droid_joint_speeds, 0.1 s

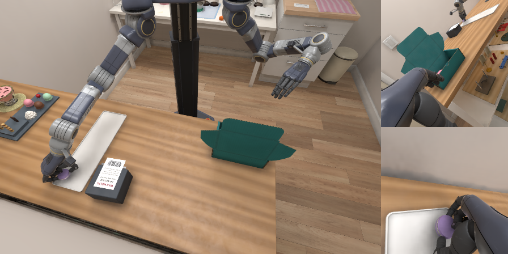R joints 57 58 -55 50 16 -67 51, 557 -604 11, 0 0 -100, 43 -90 0, 24, tips 16 20 106, 16 74 108, 6 44 71, -10 40 63, -21 39 57. L joints 89 46 -50 93 94 -104 -63, 375 369 134, 14 -24 -96, -50 82 -27, 96, tips 15 12 123, 21 -106 124, 4 -106 125, -13 -107 122, -28 -104 102. Torso joints 589. Base. Camera 918 -142 712, -58 9 -81, 18 98 -1

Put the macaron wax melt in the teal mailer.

[0.04, 0.16, 0.11, 0.32, 0.07, -0.42, -0.08, 0.78, 0.000, 0.000, 0.000, 0.000, 0.000, 0.000, 0.000, 0.000, -0.016, 0.000, 0.000, 0.000, 0.000, 0.000, 0.000, 0.00, 0.00, 0.00, 0.00, 0.00, 0.00, 0.00, 0.00, 0.000, 0.000, 0.000, 0.000, 0.000, 0.000, 0.000, 0.000, 0.000, 0.000, 0.000, 0.000, 0.000, 0.000, 0.000, 0.000, 0.000, 0.000, 0.00]
